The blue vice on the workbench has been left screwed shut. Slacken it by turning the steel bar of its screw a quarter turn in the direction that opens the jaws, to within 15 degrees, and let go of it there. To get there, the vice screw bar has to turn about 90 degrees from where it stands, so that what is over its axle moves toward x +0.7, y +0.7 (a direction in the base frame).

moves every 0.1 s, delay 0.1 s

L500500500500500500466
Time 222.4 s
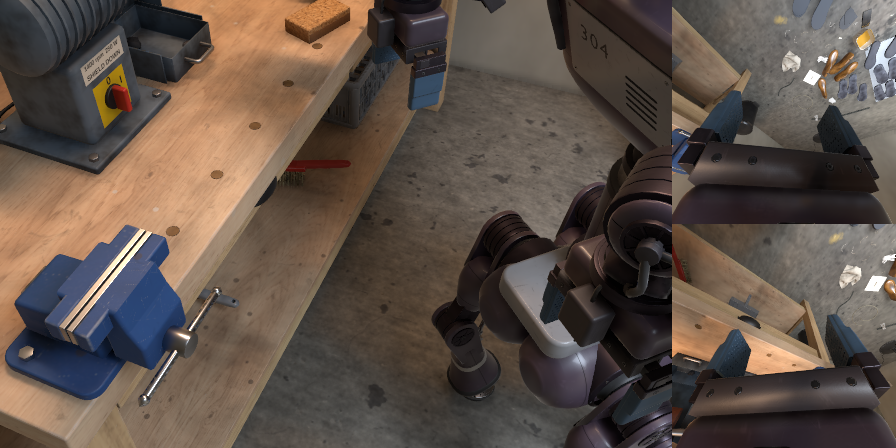C547 R521634437500600501537501407094e480612509 L555631333501600500538500407094e628595288

L494503502502499502500
L485508506505497505500
L474514510509495508500
L467518513511494511500
L463520515512493513500
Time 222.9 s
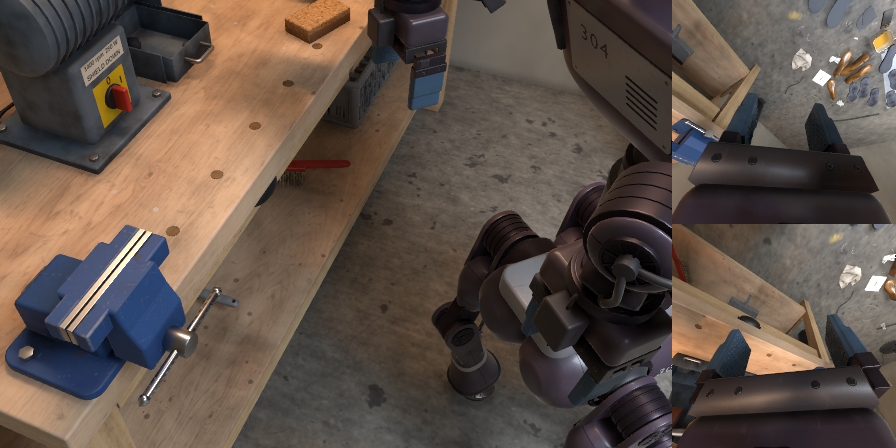C547 R521634437500600501538501407094e480612508 L546636337491599511543514411060e623603287

L463519515513493514500
L463518515514493514500
L463518514514493514500
L463517514513493514500
L465516514513493514500
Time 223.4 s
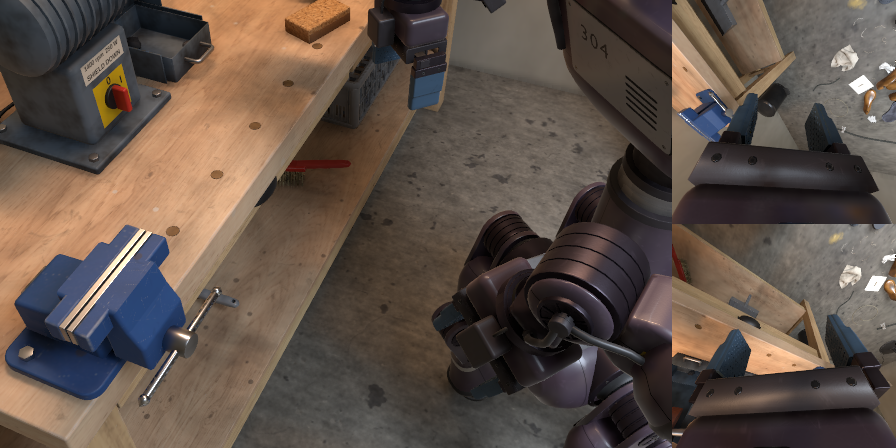C547 R521634437500600501538501407094e480612508 L529644344469591529546541421060e617617287

L466515514513492514500
L466515513513492514500
L466514512513493514500
L467513512513493514500
L468512512513493514500
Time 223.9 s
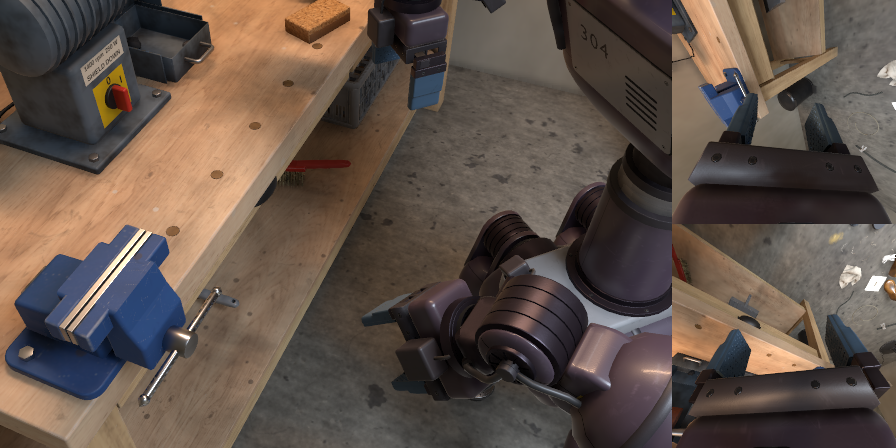C547 R521634437500600501538501407094e480612508 L511652351445572542542567439060e612635290

L469511511514492513500
L470511510514492513500
L471511510513492514500
L471510510513493514500
L472509510513493514500
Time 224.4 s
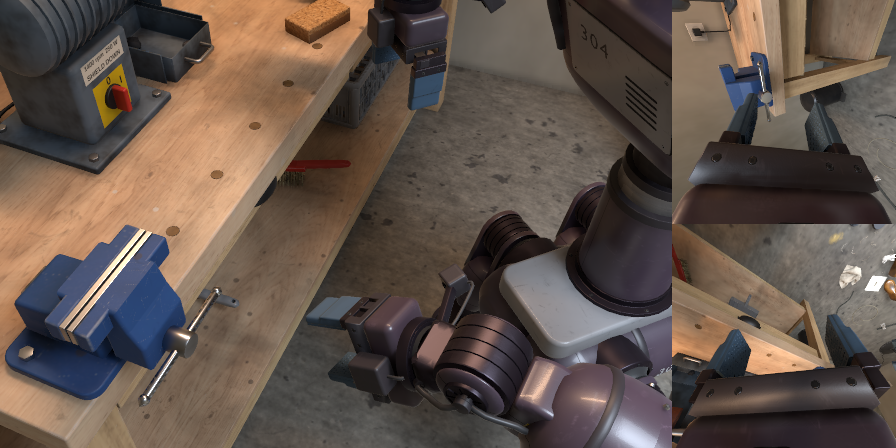C547 R521634437500600501538501407094e480612508 L496657357425546548531588463060e607655298

L473508509513492514500
L474508509513492514500
L475507508513493513500
L475507508513493513500
L478506507512493512500
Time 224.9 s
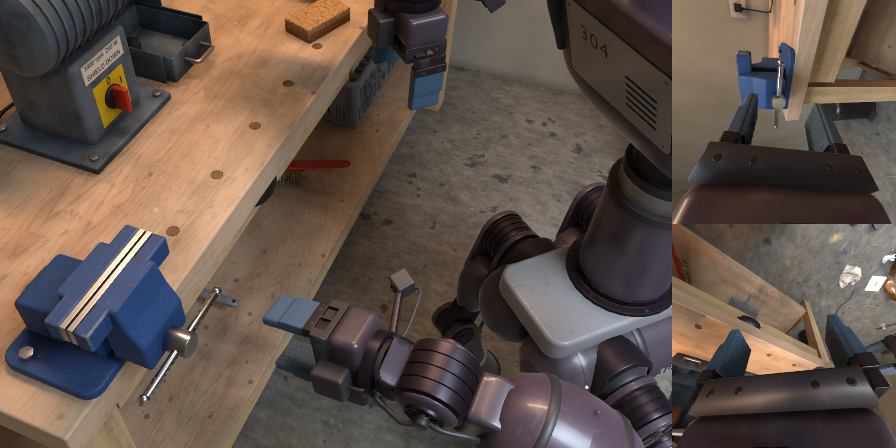C547 R521634437500600501538501407094e480612508 L481661362412514545510599490060e602677316

L483504506510494510500
L489502503506496507500
hold
hold
hold
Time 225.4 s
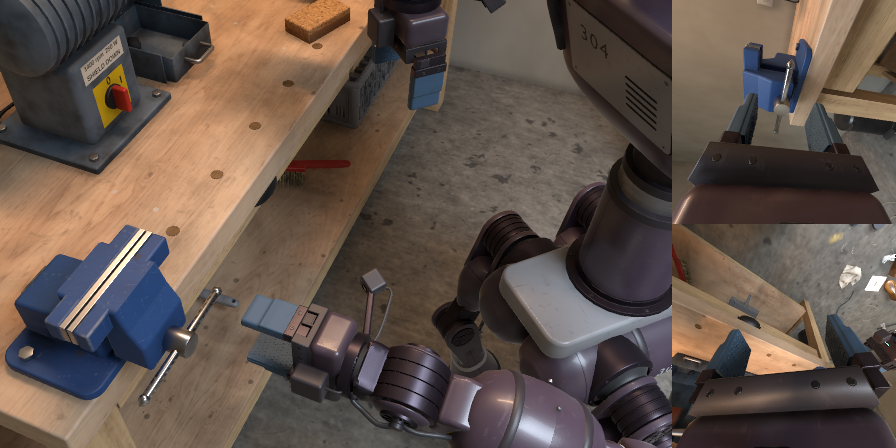C547 R521634437500600501538501407094e480612508 L476662364408500540500600500060e600683323

L486501508
L471502515500499500500
L463502519
L466503517500499500460
L473501512500499500460
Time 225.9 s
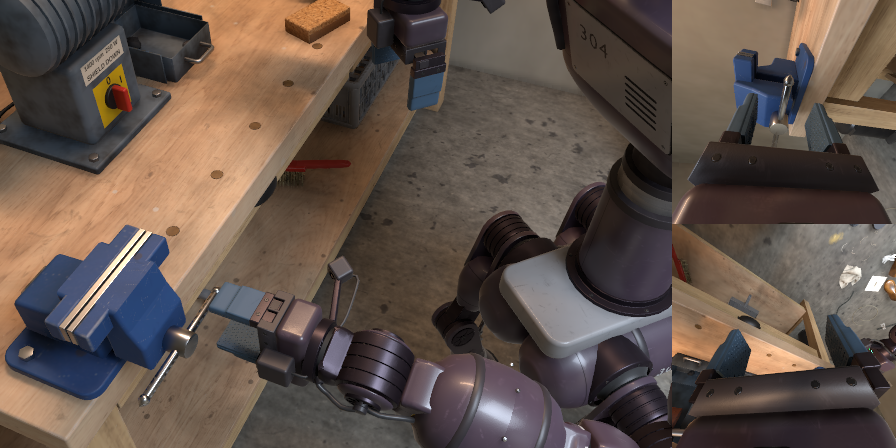C547 R521634437500600501538501407094e480612508 L465663370408500539500600500060e591685329

L481501509500499500460
L490501504500500500460
L497500501500500500460
hold
hold
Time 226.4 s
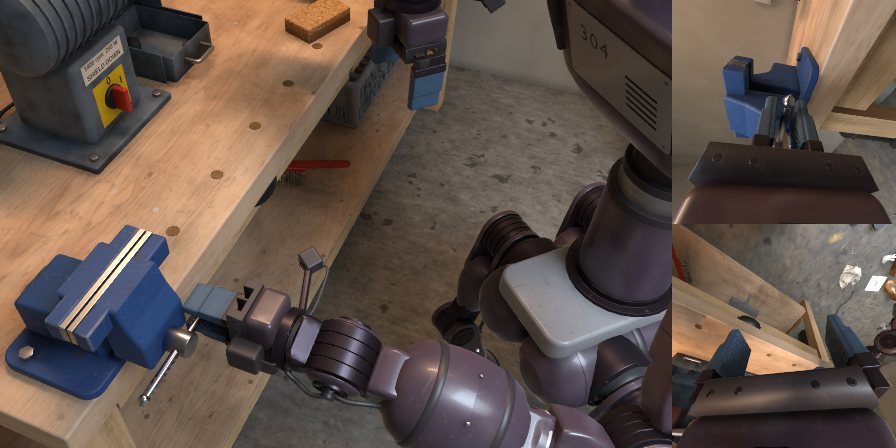C547 R521634437500600501538501407094e480612509 L458663373408500539500600500012e583684334

hold
hold
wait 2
L500497500506500497500
L500495499512500495500
L500492499517500493500
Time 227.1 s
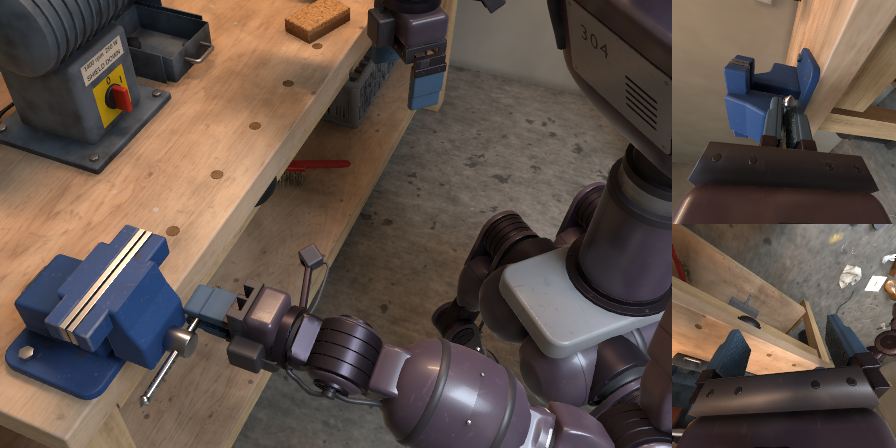C547 R521634437500600501538501407094e480612509 L458662373408500539502600505010e583685335

L500492498519500493500
L499491497520500492500
L499492497520500492500
L499492496520500493500
L499493495520500493500e496504511
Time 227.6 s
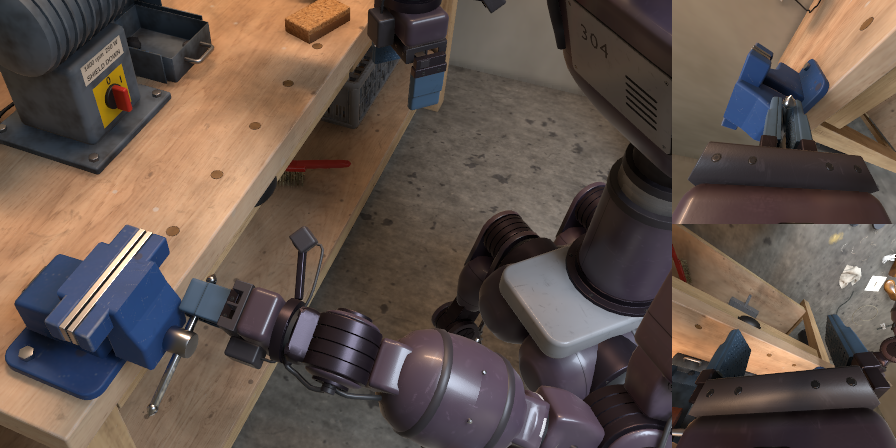C547 R521634437500600501538501407094e480612509 L458657372408501539517590540010e581688344

L498493495520500493500e496503511
L498494494520500492500e496503511
L498494494520500492500e495503512
L498495493520500492500e495503512
L498496493520500493500e495502512
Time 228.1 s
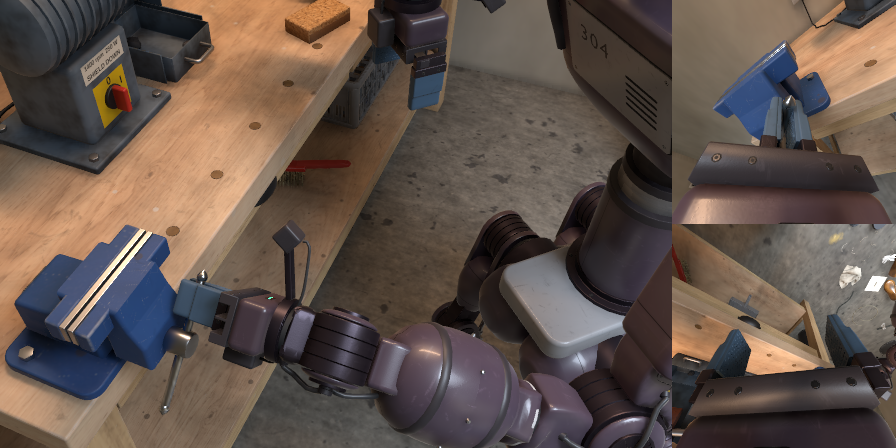C547 R521634437500600501538501407094e480612508 L457653369408500539529568568010e578690350

L498496492520499493500e495501511
L497497492520500493500
L497498492520500492500
L497499492520500492500
L497499491520500492500
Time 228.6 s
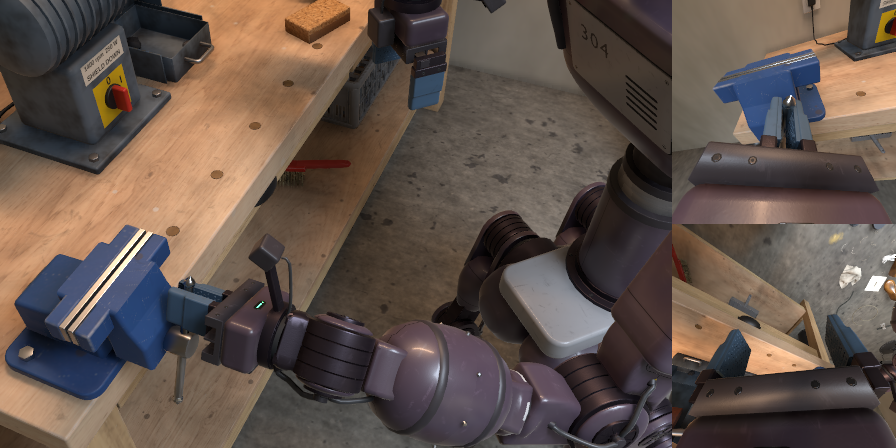C547 R521634437500600501538501407094e480612509 L455651366408500539536540585010e576690354

L497500491520500493500
L497501491519500493500
L497502492518500494500
L498502493515500494500
L499503496509500497500
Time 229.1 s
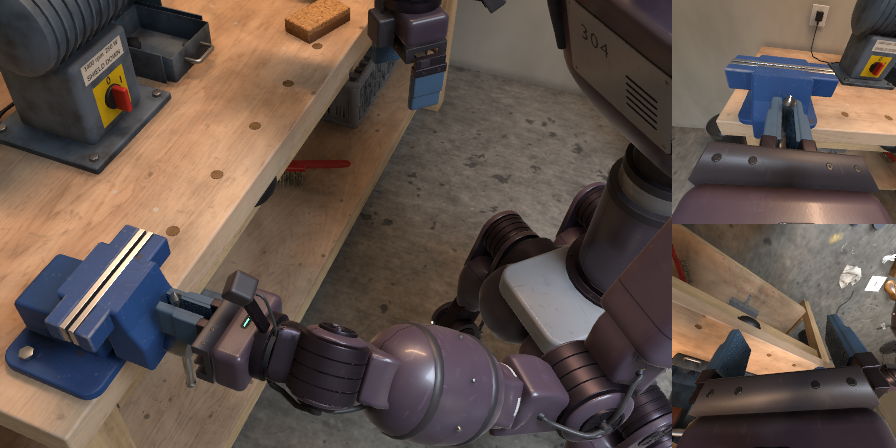C547 R521634437500600501538501407094e480612509 L454650362408500539539503592010e572689359

L500503498
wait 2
L501503499501500500540
L501503499501499500540
L502503499500499500540
L504503498500500500540
